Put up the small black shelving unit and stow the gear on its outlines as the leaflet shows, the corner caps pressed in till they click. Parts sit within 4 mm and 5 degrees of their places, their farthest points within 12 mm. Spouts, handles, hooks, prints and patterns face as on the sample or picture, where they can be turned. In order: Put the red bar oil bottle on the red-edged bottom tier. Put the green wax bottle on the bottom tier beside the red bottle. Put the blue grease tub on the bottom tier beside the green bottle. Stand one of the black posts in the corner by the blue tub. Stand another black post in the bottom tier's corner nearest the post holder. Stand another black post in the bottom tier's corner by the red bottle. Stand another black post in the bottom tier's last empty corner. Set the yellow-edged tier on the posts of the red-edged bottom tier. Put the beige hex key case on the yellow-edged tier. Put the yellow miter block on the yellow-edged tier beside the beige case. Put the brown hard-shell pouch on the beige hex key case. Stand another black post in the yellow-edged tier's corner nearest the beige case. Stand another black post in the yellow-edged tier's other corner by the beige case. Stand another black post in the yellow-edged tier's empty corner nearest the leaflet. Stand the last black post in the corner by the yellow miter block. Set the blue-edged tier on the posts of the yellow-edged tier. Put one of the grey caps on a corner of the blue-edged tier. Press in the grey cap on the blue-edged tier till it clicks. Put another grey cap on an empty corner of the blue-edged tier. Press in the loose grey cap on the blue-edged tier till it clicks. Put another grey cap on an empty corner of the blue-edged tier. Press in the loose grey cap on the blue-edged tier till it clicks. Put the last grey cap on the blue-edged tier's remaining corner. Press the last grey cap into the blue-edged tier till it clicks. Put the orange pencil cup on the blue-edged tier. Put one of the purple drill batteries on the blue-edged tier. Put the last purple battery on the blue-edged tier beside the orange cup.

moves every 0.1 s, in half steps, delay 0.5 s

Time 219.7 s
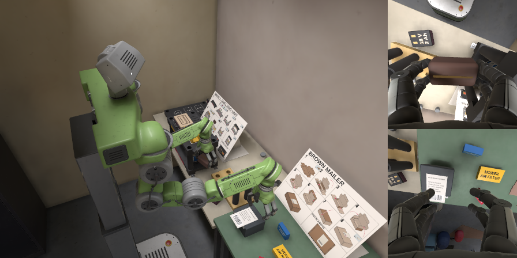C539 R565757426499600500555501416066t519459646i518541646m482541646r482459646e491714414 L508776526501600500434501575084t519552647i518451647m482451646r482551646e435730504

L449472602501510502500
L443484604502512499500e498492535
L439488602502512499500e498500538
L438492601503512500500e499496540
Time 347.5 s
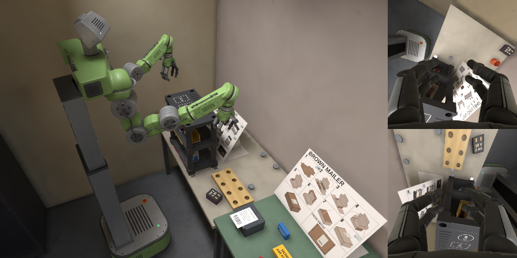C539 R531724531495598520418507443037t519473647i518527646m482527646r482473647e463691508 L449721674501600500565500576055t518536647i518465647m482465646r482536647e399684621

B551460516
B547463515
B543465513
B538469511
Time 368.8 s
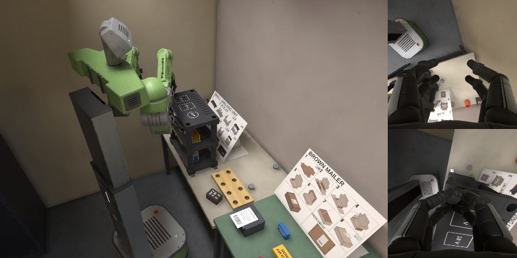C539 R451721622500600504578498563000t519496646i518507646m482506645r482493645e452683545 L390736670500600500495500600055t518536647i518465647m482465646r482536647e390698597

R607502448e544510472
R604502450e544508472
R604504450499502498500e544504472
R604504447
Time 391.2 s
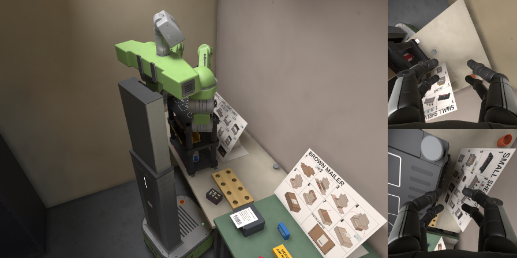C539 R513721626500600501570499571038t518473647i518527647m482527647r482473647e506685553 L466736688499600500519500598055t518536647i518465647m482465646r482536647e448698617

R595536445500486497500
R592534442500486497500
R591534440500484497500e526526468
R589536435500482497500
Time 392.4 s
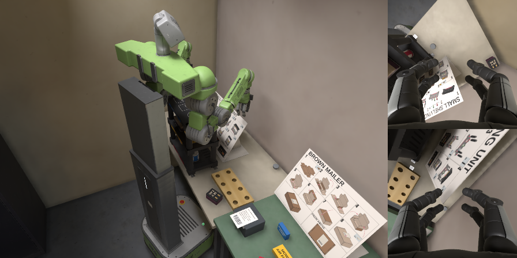C539 R570744592503600504542495591038t518473647i518527647m482527647r482473647e524707531 L477736687500600500528500596055t518536647i518465647m482465646r482536647e452698618

R566578448501468494500
R566578451501468494500
R563580453501468494500
R562582456499468493500
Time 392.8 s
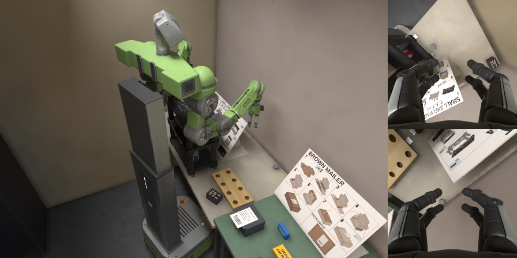C539 R584756578505600505523494597038t518473647i518527647m482527647r482473647e527716525 L477736686500600500528500596055t518536647i518465647m482465646r482536647e452698618

R561584457499468493500
R562586459499470493500
R560588463501470494500
R557590466501470494500
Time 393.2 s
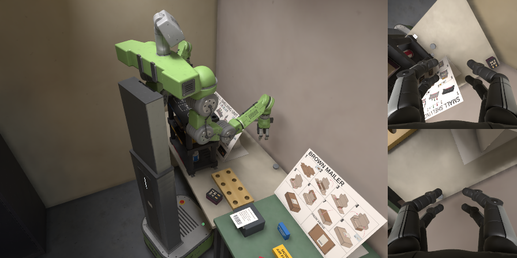C539 R598772567506600506501494600038t518473647i518527647m482527647r482473647e531725521 L477736687500600500528500596055t518536647i518465647m482465646r482536647e452698618

R550586469499474493500
R532574479501482494500
R515556490499490496500
R503538497
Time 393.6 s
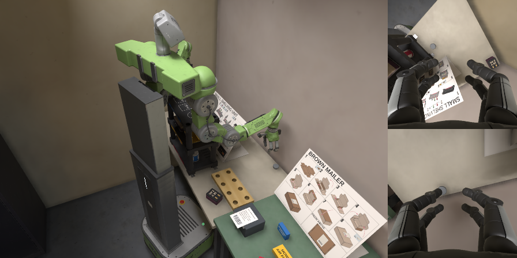C539 R611790559507600507479495598038t518473647i518527647m482527647r482473647e537729519 L477736687500600500528500596055t518536647i518465647m482465646r482536647e452698618

R500522500500500497500
hold
hold
hold
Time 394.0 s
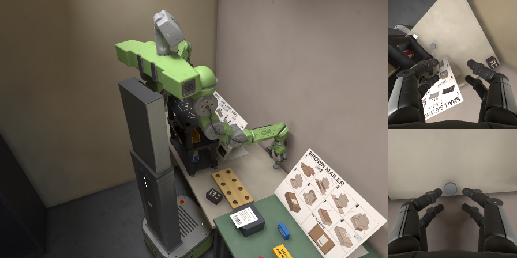C539 R621808552508599508462496592038t518473647i518527647m482527647r482473647e545729519 L477736686500600500528500596055t518536647i518465647m482465646r482536647e452698618

hold
R497500500
R497500503
L499500498
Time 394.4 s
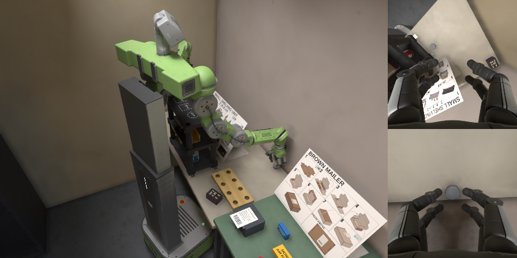C539 R622813552509599508460496592038t518473647i518527647m482527647r482473647e547729519 L477736686500600500528500596055t518536647i518465647m482465646r482536647e452698618

hold
hold
L499498498
R499500498
R500512500 L499498498
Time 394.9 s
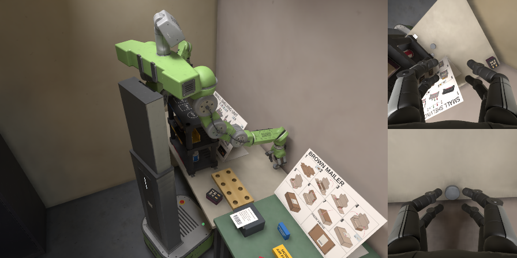C539 R622814552510599508460496592038t518473647i518527647m482527647r482473647e546729520 L477736686500600500528500596055t518536647i518465647m482465646r482536647e452698618

R501528502t500503500i500497500m500497500r500503500
R501536502500498500500t500505500i500494500m500495500r500505500
R500534500t500505500m500494500r500505500
R500522497t500505500i500494500m500494500r500505500
Rt500505500i500494500m500494500r500505500
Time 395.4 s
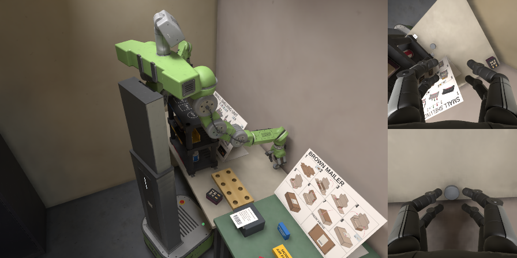C539 R622814552510599508460496592038t518473647i518527647m482527647r482473647e547729520 L477736687500600500528500596055t518536647i518465647m482465646r482536647e452698618

Rt500505500i500494500m500494500r500505500
Rt500505500i500494500m500494500r500505500
Rt500501499i500498499m500498499r500501499
Rt500504498i500494497m500494497r500506497
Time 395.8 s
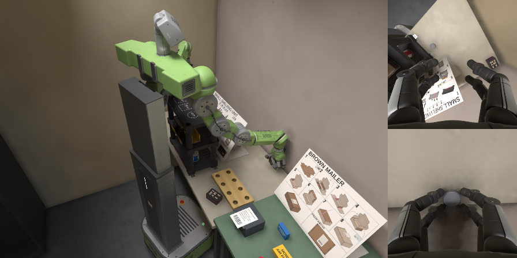C539 R622821553509599508459496591028t518478647i518522647m482522647r482478647e550728521 L478736687500600500528500596055t518536647i518465647m482465646r482536647e452698618

Rt500508497i500489496m500489496r500511496
R497496500t500510496i500486495m500486495r500514495
R497484500i500487495
R499472498
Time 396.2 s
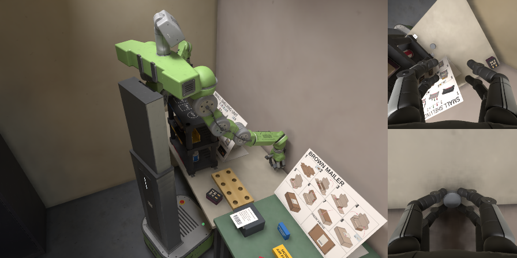C539 R622822553509599508459496591019t519482647i518517647m482517648r482481647e551727521 L477736687500600500528500596055t518536647i518465647m482465646r482536647e452698618

R499464498
R499464498
R499474498
hold
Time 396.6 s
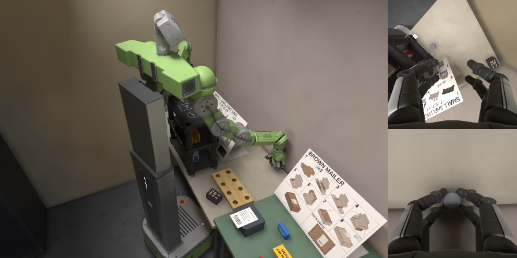C539 R622821553509599508459496591016t519483646i518516646m482516646r482483646e550728521 L478736687500600500528500596055t518536647i518465647m482465646r482536647e452698618

hold
hold
R489482509
R477464522
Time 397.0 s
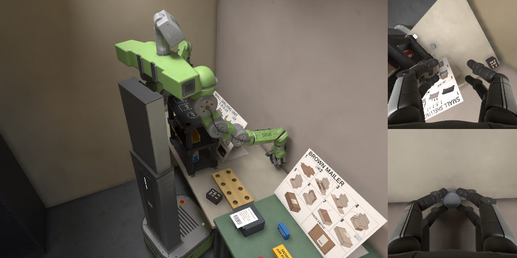C539 R622814553510599508459496591016t519484646i518516646m482516646r482483646e548729520 L477736687500600500528500596055t518536647i518465647m482465646r482536647e452698618

R464442538
R456426547
R452416555
R451414556e474496516
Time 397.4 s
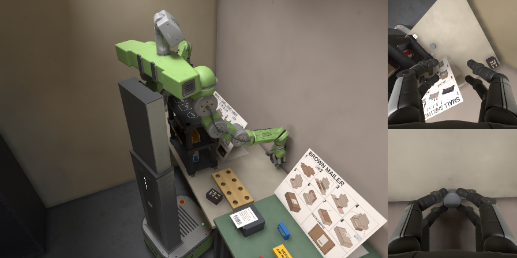C539 R622814553509599508459496591016t519484646i518516646m482516646r482483646e548729520 L478736687500600500528500596055t518536647i518465647m482465646r482536647e452698618

R451414556500500503500e481494518
R451416556
R451414556
R451414556
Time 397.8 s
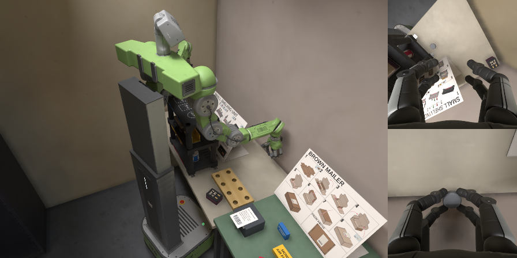C539 R615801561510599508459497591016t519484646i518516646m482516646r482483646e541730521 L477736687500600500528500596055t518536647i518465647m482465646r482536647e452698618

R453414559
R457414561
R461412563
R468412565
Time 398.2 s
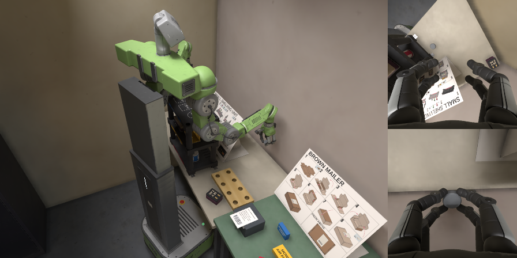C539 R605784573510599508460497591016t519484646i518516646m482516646r482483646e536729524 L477736687500600500528500596055t518536647i518465647m482465646r482536647e453698618

R472412567
R476412569
R481412571
R486414571
